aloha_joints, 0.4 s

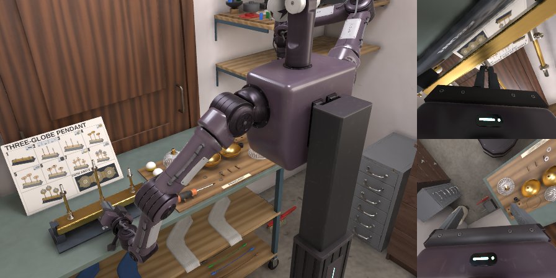R joints -24 129 23 109 -76 32 156, 424 -369 365, -7 -3 -100, 48 88 -6, 110. L joints 4 57 -66 59 65 12 44, 490 499 95, 100 0 1, 0 76 64, 8. Torso joints 856. Base. Camera -572 752 933, 72 -50 -49, -59 -81 -4
[0.073, 0.986, -1.149, 1.027, 1.140, 0.213, 0.776, 0.07, -0.415, 2.254, 0.395, 1.900, -1.320, 0.556, 2.728, 1.00, 0.856, 0.000, 0.000, 0.000]

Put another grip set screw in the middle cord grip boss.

[0.138, 1.007, -1.270, 1.022, 1.173, 0.153, 0.067, 0.00, -0.415, 2.255, 0.396, 1.900, -1.320, 0.557, 2.729, 1.00, 0.856, 0.000, 0.000, 0.000]
